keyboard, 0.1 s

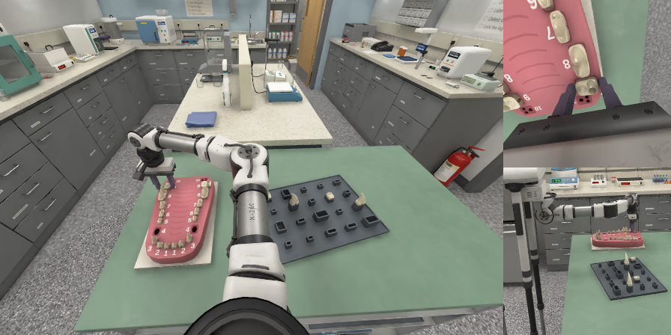R -332 544 500, 0 100 0, -100 0 -6, 45. Base. Head -3 42. Camera 612, 0 67 74, 100 0 0

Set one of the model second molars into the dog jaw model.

> d3 r11
